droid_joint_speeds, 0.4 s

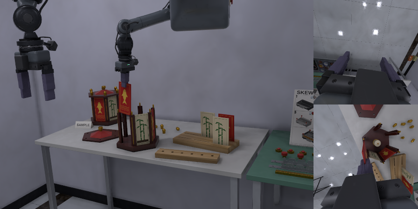R joints 59 70 -76 99 -73 -17 142, 441 -445 353, 10 -5 -99, -46 -89 0, 3. L joints 115 55 -128 112 -69 7 -147, 440 330 462, 0 0 -100, 94 -34 0, 94. Torso joints 728. Base. Camera -101 1151 628, 23 -95 -23, -97 -22 -5

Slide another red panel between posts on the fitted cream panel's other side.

[0.06, -0.20, -0.01, -0.42, -0.16, 0.20, -0.19, 0.97, 0.00, 0.00, 0.00, 0.00, 0.00, 0.00, 0.00, 0.00, 0.000, 0.000, 0.000, 0.000]
